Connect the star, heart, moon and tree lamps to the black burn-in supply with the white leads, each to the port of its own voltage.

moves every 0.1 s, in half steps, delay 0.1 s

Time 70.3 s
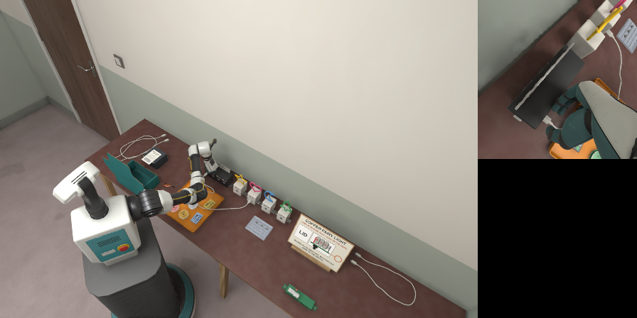C549 R471872556462588529580547463027t515526624i522567625m506568625r490540566l478539560e460823470

R532470544513448471500
R528474541513448469500
R529468551515448467500i502505501
R527476547511452469500i501503501
R522476542511456469500
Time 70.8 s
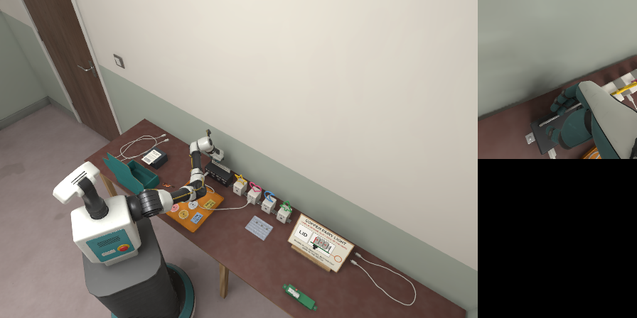C549 R480864568474594523596524512026t515526624i524567625m506567625r490540566l478539560e458822473

R517476530509466473500
R510480519506476481500i500499500
R503486508503488490500
R500494500
hold
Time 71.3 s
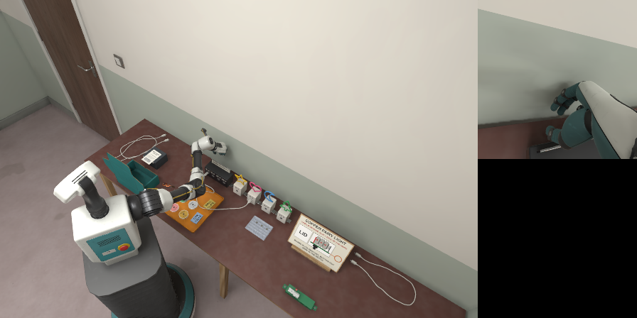C549 R485860576487596523592503539027t515526624i524567626m506568625r490540566l478539560e457821474

hold
hold
B498499499
B494496498
B489492497
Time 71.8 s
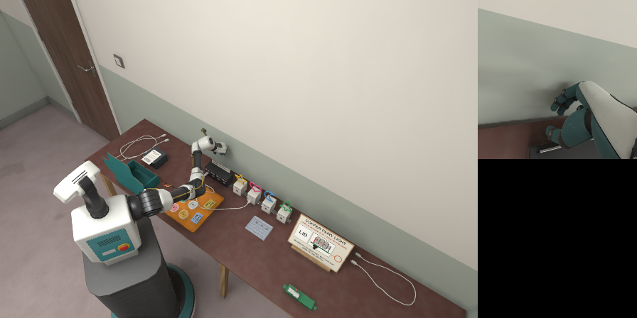C549 R485860576487596523592503539026t515526624i524567626m506568625r490540566l478539560e458821474

B485489495
B481487494
B477485493
B473482491
B471480490
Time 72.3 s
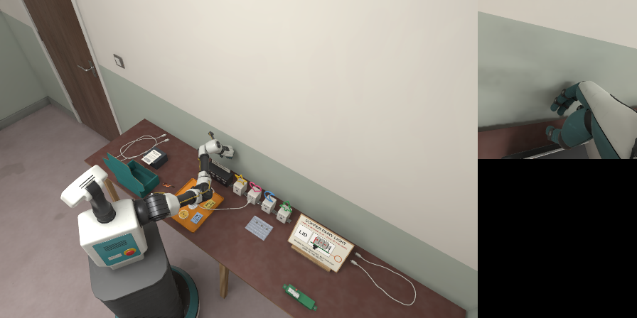C549 R498860568487596523593503537026t515526624i524567626m506568625r490540566l478539560e469821466

B468479490
B465477489
B463476488
B463475488
B463475488
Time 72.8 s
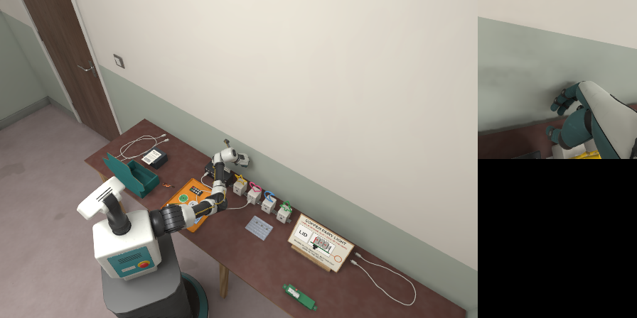C549 R523860551488596524594503534026t515526624i524567626m506568625r490540566l478539560e490821451

B461474487
B462475488
B463475488
B464476488
B467478489
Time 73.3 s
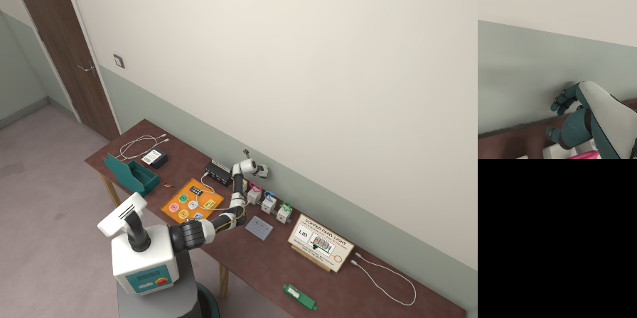C549 R552860531489596525596503529026t515526624i524567626m506568625r490540566l478539560e513821432

B469479490
B472481491
B475483492
B478485493
B482488494
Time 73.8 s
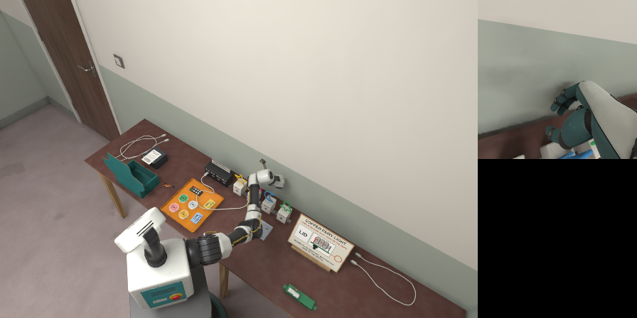C549 R573860513490596525597503525026t515526624i524567626m506568625r490540566l478539560e531821416

B486491495
B491494497
B495497499
B498498500
B497497499
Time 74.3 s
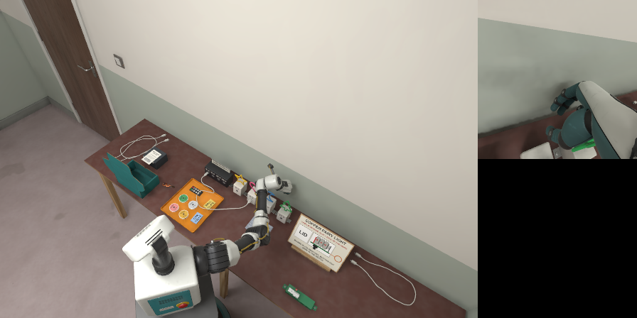C549 R582860506491596525597503524026t515526624i524567626m506568625r490540566l478539560e538821410

B494494498
B490491496
B487488495
B484484494
B480481493
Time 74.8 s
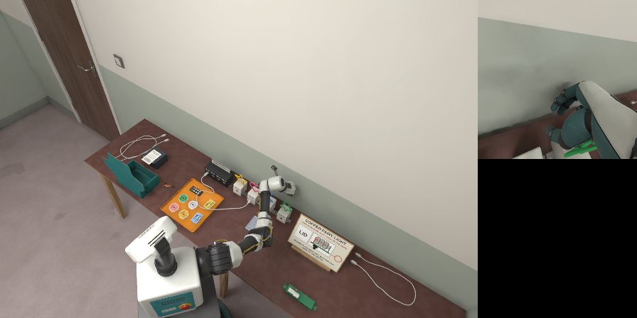C549 R588860502491596525597503523026t515526624i524567626m506568625r490540566l478539560e544821406

B477480492
B475478491
B474476491
B472474490
B471472489
